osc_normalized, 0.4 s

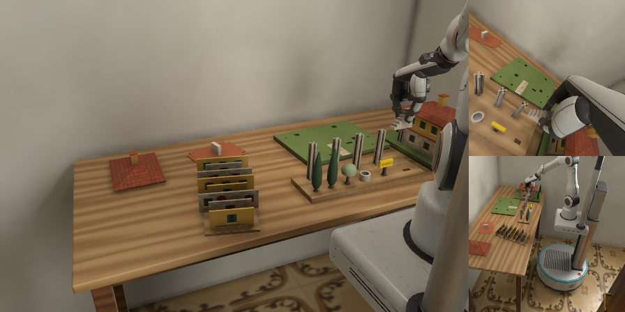R 514 -286 184, 0 0 -100, 100 0 0, 5, tips 21 50 176, 23 88 178, 10 64 89, -14 59 80, -31 59 72. Base. Camera -329 565 621, 84 -30 -46, -35 -94 -3

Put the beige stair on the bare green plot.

[0.538, 0.098, -0.040, -0.001, 0.004, 0.031, 1.00, -0.008, -0.004, -0.002, 0.000, 0.000, 0.000, 0.000, 0.000, 0.000, 0.002, 0.009, -0.004, 0.000, 0.000, 0.000, 0.000, 0.000, 0.000]
